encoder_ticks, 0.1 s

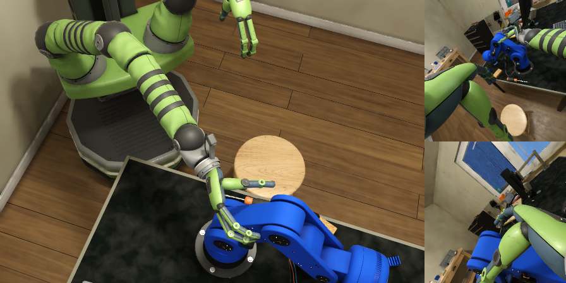R joints -40 61 -49 52 15 -1 93, 966 31 372, 72 68 -14, 68 -73 0, 118, tips 17 -30 140, 23 107 144, 6 108 143. L joints -17 -1 13 88 -35 70 28, 518 191 446, 0 0 -100, -100 0 0, 118, tips 15 27 141, 23 -110 144, 6 -110 144. Torso joints 290. Camera 1250 -287 1389, -43 25 -87, 45 89 4
1592,2745,1485,2641,2213,2034,3105,118,17,-30,140,23,107,144,6,108,143,1858,2037,2195,3044,1655,2845,2368,118,15,27,141,23,-110,144,6,-110,144,290

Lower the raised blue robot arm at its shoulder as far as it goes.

1557,2639,1527,2812,2170,1955,3065,118,16,-29,141,23,110,144,6,111,143,1858,2036,2195,3044,1655,2844,2368,118,15,27,141,23,-110,144,6,-110,144,290
